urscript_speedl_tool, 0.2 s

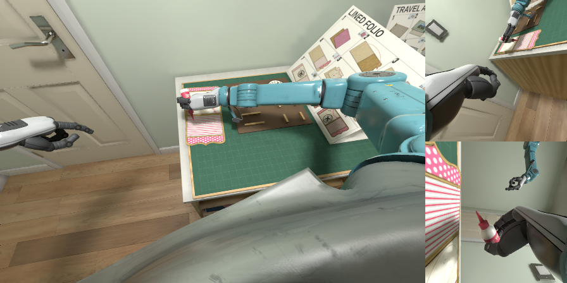R -91 435 424, -60 51 61, -79 -32 -51, 29, tips 16 23 125, 21 67 126, 4 67 125. L -380 374 198, 2 100 4, -43 4 -90, 0, tips 32 -78 94, 29 -110 121, 5 -40 64. Base. Camera 532, 0 86 50, 100 0 0

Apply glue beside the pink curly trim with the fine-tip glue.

speedl(in_tool([0.043, -0.001, -0.069, 0.03, 0.49, 0.97]), a=5) # right
rq_move(217) # right
set_thumb([0.000, 0.000, 0.000]) # right
set_index([0.000, 0.000, 0.000]) # right
set_middle([0.000, 0.000, 0.000]) # right
speedl(in_tool([0.000, 0.000, 0.000, 0.00, 0.00, 0.00]), a=5) # left
rq_move(255) # left
set_thumb([0.000, 0.000, 0.000]) # left
set_index([0.000, 0.000, 0.000]) # left
set_middle([0.000, 0.000, 0.000]) # left
set_base([0.000, 0.000, 0.00])
